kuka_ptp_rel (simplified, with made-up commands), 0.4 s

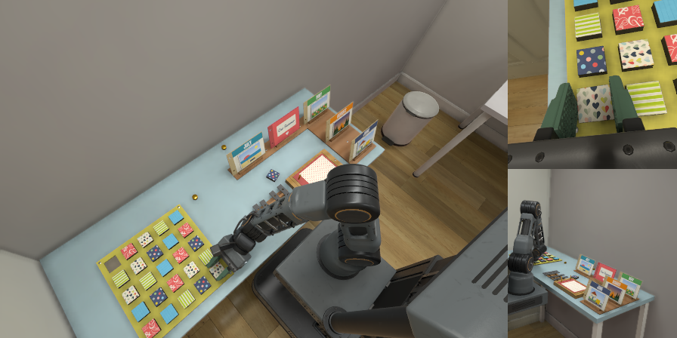R joints -38 17 138 -70 -42 -151, 297 339 47, 2 81 -58, 100 -1 1, 38. Torso joints 392. Base. Camera 143 387 920, 34 -37 -86, -68 -73 5

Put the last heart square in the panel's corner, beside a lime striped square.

PTP_REL {A1 -0.73, A2 1.84, A3 0.27, A4 4.03, A5 -0.15, A6 -3.34}
GRIP(33.6)
